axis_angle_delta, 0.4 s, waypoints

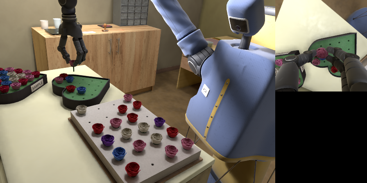R 744 -290 911, -2 1 -100, -78 63 2, 28, tips 0 -25 176, 15 25 178, -15 25 178. Base. Camera 750 730 1256, -28 -85 -44, -96 28 8

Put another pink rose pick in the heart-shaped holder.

position: 0.1 0.0 -2.3; rotation: -0.99 -0.14 -0.06 0.2; gripper: 1.3; thumb: 0.0 0.8 -0.3; index: 0.0 -0.5 -0.2; middle: 0.0 -0.6 -0.1
base: 0.0 0.0 0.0
